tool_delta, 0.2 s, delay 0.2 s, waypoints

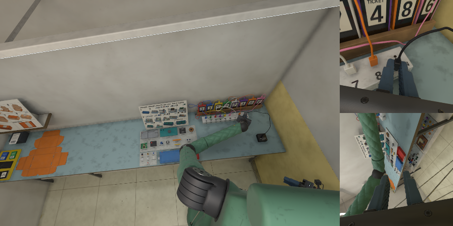R 586 1129 146, -72 43 55, 27 90 -35, 24. L 528 1336 717, 40 54 74, 86 7 -51, 10. Base. Camera 1422, -10 85 51, 99 11 0

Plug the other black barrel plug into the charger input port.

R501500500 L511499543503503489490 B500500500
